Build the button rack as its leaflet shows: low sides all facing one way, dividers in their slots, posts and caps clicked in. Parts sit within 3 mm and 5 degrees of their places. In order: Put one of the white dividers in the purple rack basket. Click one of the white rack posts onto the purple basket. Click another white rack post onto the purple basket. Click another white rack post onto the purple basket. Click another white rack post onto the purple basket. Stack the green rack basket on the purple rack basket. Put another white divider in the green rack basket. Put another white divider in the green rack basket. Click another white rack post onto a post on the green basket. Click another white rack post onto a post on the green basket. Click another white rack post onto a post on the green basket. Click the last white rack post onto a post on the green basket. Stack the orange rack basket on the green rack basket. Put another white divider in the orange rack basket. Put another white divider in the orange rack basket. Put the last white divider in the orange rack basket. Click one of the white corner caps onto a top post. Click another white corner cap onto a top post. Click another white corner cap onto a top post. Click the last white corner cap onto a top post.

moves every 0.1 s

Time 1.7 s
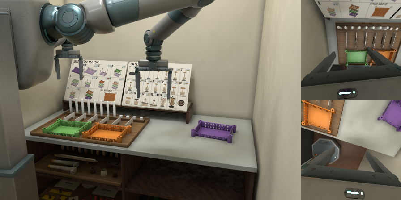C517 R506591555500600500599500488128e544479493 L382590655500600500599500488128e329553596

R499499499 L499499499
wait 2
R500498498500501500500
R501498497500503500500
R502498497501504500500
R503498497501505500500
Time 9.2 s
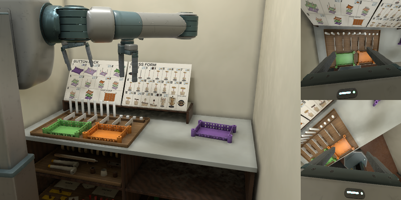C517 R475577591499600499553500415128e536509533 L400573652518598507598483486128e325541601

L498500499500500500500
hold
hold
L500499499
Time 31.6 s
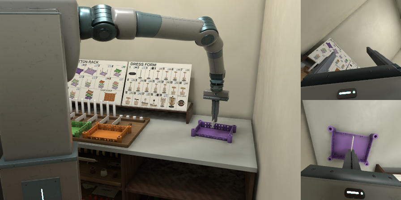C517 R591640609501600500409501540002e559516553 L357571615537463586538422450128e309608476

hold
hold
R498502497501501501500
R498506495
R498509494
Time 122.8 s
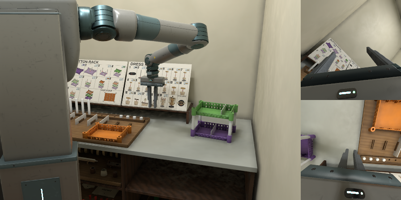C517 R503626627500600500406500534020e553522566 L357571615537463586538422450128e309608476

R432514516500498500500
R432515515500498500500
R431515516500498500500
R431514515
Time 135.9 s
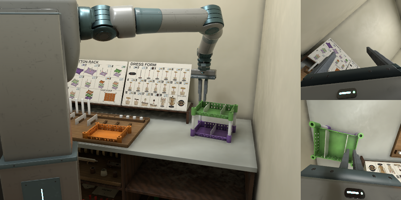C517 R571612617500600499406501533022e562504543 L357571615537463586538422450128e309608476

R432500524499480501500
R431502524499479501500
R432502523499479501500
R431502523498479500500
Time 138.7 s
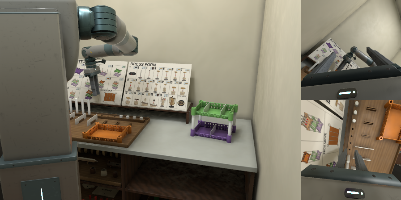C517 R415620673513599496476499403030e471537622 L357571615536463586538422450128e309608476

R463510513501488499500
R474509509501492500500
R483507506501494500500
hold
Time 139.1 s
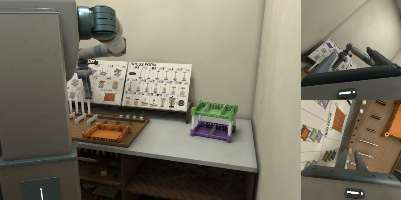C517 R404623677514599498488499401030e457538623 L357571615536463586538422450128e309608476

R497501501
hold
hold
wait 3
R502499498
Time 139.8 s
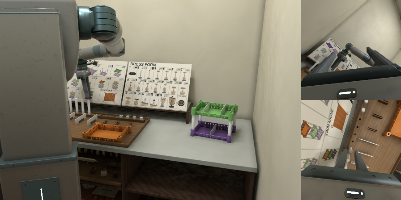C517 R403624677514599498489500401030e456538623 L357571615537463586538422450128e309608476

hold
hold
hold
hold
R500505499
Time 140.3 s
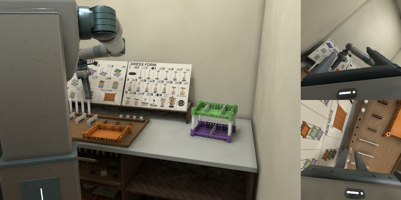C517 R403624677514599498489500401030e456538623 L357571615537463586538422450128e309608476

R500512498
R500524498
R500533499
R500536499
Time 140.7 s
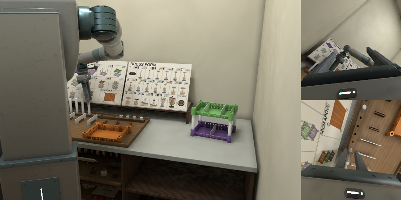C517 R403632677514599498489500401030e454542622 L357571615537463586538422450128e309608476

R500533499
R500524499
R500514499
hold
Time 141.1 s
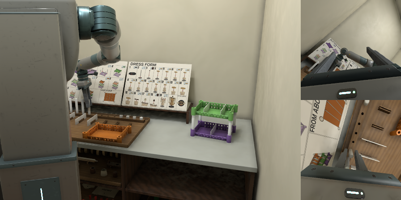C517 R403640677514599498489499401030e450546620 L357571615537463586538422450128e309608476

hold
hold
R500499499500500500470
hold
hold
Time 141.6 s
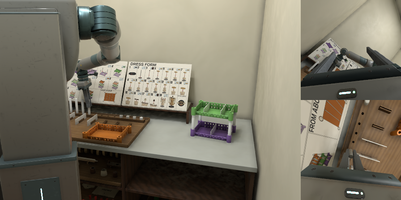C517 R403641677514599498489500401015e450547619 L357571615537463586538422450128e309608476

hold
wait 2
R501491499
R501482499
R503468498
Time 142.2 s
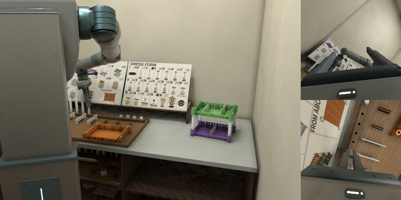C517 R403640677514599498489500401015e451546620 L357571615537463586538422450128e309608476

R508461497
R525462492
R543468486
R559477481
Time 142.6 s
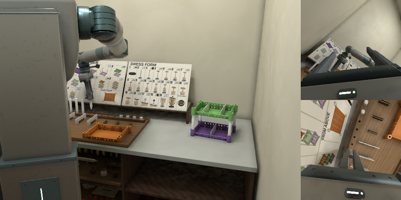C517 R409627675514599499489501401015e463540622 L357571615537463585538422450128e309608476

R566483479
R568486479
R567487479
R567487479
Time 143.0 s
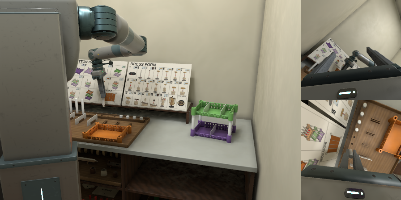C517 R431622669514599499489500401015e488536619 L357571615537463585538422450128e309608476

R567487479
R567487479
R567487479
R567487479
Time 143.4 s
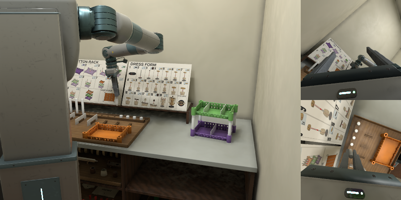C517 R454618663514599499489500401015e509533611 L357571615537463585538422450128e309608476

R567487479
R566487478
R566487478
R566486479
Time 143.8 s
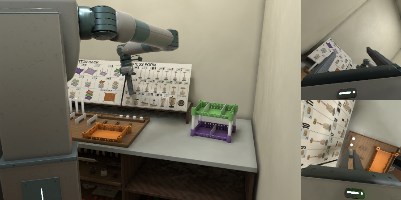C517 R476614656514599498489500401015e527528600 L357571615537463585538422450128e309608476

R566486479
R565486479
R566487479
R566487479
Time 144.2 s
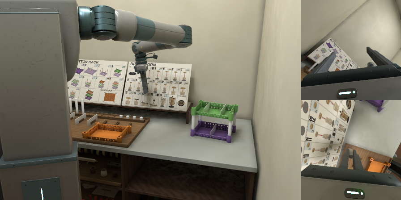C517 R498610650514599498489500401015e541523586 L357571615537463586538422450128e309608476

R566486479
R566486479
R566486479
R566487479
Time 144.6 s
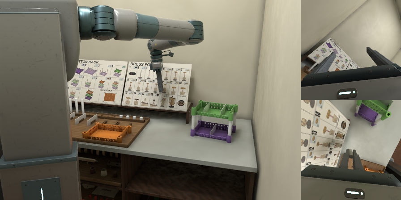C517 R521605644514599498489500401015e551517572 L357571615537463586538422450128e309608476

R566487479
R565486479
R566486480
R565486479
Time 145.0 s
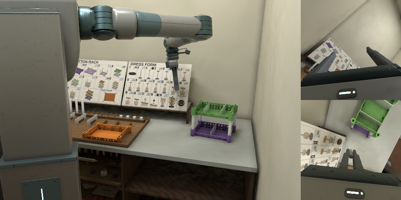C517 R543602637514599498489499401015e557512560 L357571615537463586538422450128e309608476

R566486479
R566487479
R566488479
R566489479
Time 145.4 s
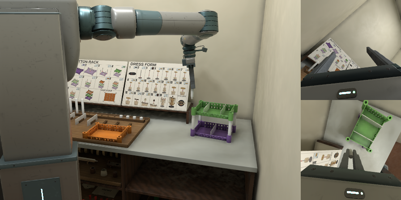C517 R565598631513599498489499401015e560508550 L357571615537463586538422450128e309608476

R567490479
R567491479e504497487
R567491479e503499490
R566491479e502501495
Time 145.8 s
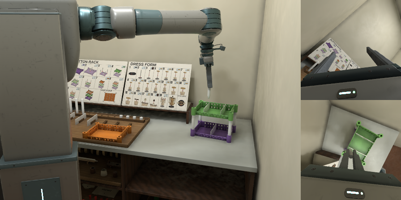C517 R585595625513599498489499401015e562506546 L357571615537463586538422450128e309609476

R566491479e500501501
R562495480e499503507
R557499481e497505511
R547504484e496507514
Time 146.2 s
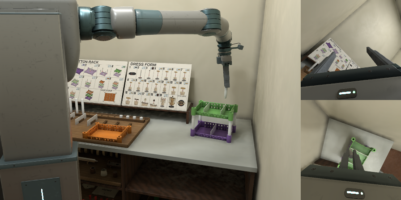C517 R609594618513599498489499401015e562507547 L357571615537463586538422450128e309608476

R538508488
R526508491
R517506494
hold
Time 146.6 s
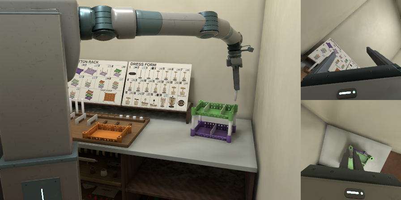C517 R620596616514599498489499401015e560509551 L357571615537463586538422450128e309608476

R503500497
hold
hold
hold
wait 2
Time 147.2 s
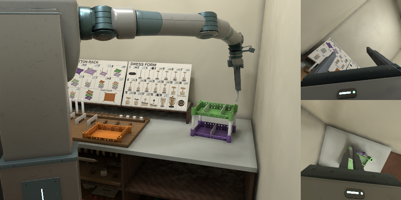C517 R622597615514599498489500401015e560510552 L357571615537463586538422450128e309608476

R498498499
R497498499
hold
hold
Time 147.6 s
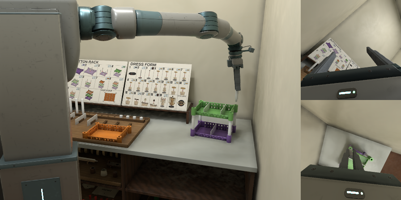C517 R621597615514599498489500401015e560509551 L357571615537463586538422450128e309608476

hold
R499505498
R498511498
R498514498
R499513499
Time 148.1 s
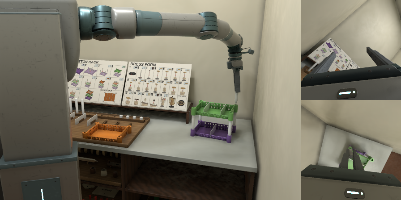C517 R621600615514599498489500401015e560510552 L357571615537463586538422450128e309608476

R499513499
R499513499
R498514499
R499513498
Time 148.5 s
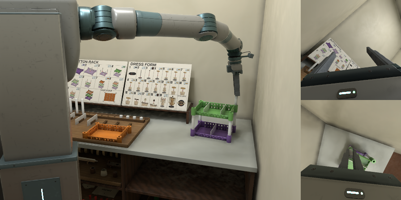C517 R621605615514599498489500401015e559512554 L357571615537463586538422450128e309608476

R499511498
R499510498
R499511499
R499509499
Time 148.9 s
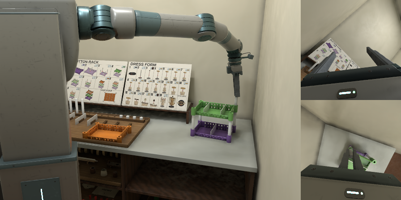C517 R621606615514599499489500401015e559513555 L357571615536463586538422450128e309608476

R499503499
R499497499
R499494499
hold
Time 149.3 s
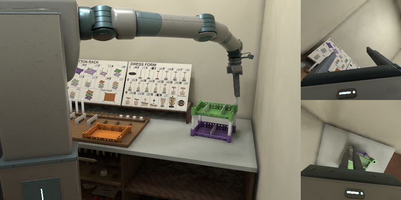C517 R621605615514599498489500401015e559512554 L358571615537463586538422450128e309609477

R498493498
hold
hold
hold
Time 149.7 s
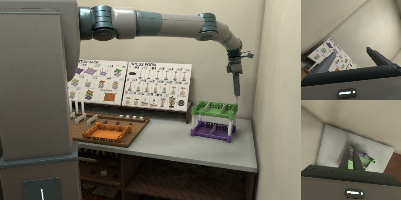C517 R621604615515599498489500401015e560511553 L357571615537463586538422450128e309608476

hold
hold
hold
R498501499
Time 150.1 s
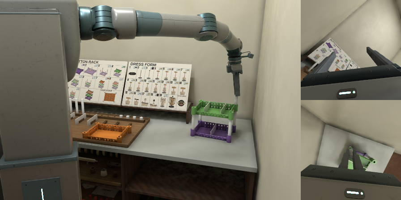C517 R621604615515599498489500401015e560511553 L357571615537463586538422450128e309608476

R499503498500500500515
R499504498
hold
hold
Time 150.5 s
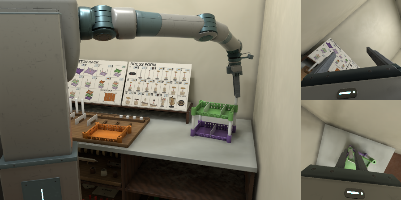C517 R621606615515599498489500401030e559512554 L357571615537463586538422450128e309608476

hold
hold
R499490499
R499481499
R499467499
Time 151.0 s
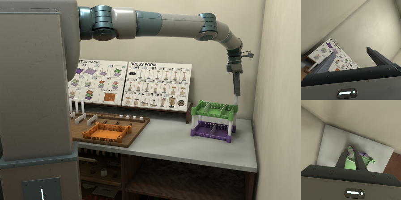C517 R621603615515599498489499401030e560511553 L357571615537463586538422450128e309608476

R496459500
R482460503
R465467508501500501500
R449482514
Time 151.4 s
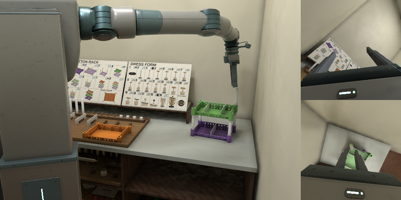C517 R614591617514599498489500401030e561507547 L357571615537463586538422450128e309608476

R439494517e503497488 Le499500501
R433504518500500502500
R431508519
R431509519
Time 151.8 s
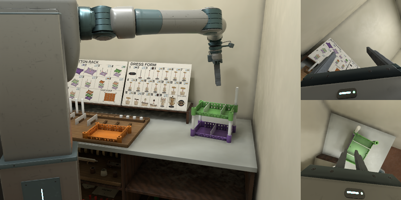C517 R593592623513599499489500401030e562506544 L357571615537463586538422450128e309608477

R431509519500500502500
R431509519
R431508518500500502500
R431509518500500502500
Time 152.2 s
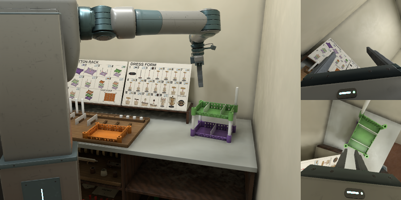C517 R570595630512599499489500401030e561507547 L357571615537463586538422450128e309608477

R431509518500500502500
R431509518500500502500
R431508519
R431508519501500502500
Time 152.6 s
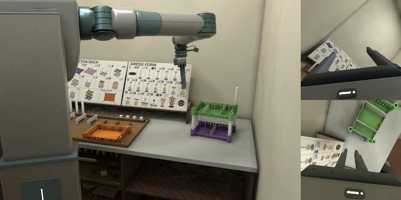C517 R550598635511599499489500401030e559510555 L357571615537463586538422450128e309608476

R431508519
R432509518500500502500e485511536
R432508519500500502500
R432508519
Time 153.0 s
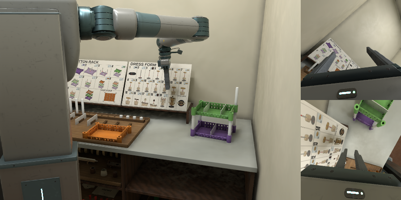C517 R525602642509600499489500401030e554514566 L357571615537463586538422450128e309608476

R431508519500500502500
R431509518
R431508519501500502500
R431508519
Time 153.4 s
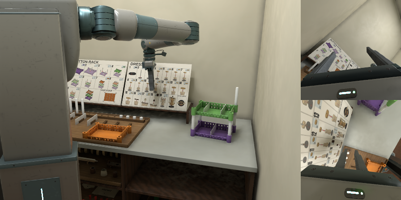C517 R505605648507600499489499401030e546519580 L357571615537463586538422450128e309608476

R431508519e467513541
R431509518500499501500
R432508519500499502500
R432509519
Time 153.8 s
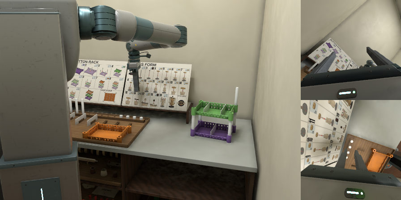C517 R479608655506600499489499401030e534524594 L357571615536463586538422450128e309608476

R432508519
R432509518501500501500
R431508518
R431508518501500502500
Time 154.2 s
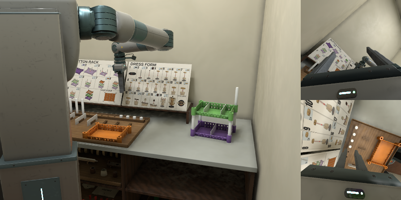C517 R456612662505600499489499401030e518529606 L357571615537463586538422450128e309608476

R431508518e445510532
R432508519501500502500
R432508519
R431508519
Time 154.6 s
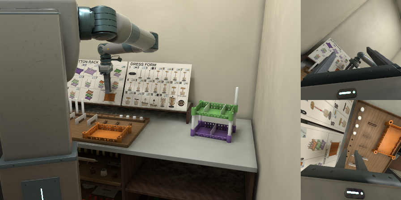C517 R434615668503600499489499401030e500532615 L357571615536463586538422450128e309608476

R431508519501500501500
R431509519501500502500
R433509518
R437510517
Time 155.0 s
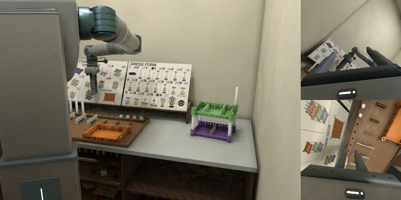C517 R411618674501600499489499401030e478535622 L357571615536463586538422450128e309608476

R443510515501500501500
R452511513
R462511510
R474510507502500501500
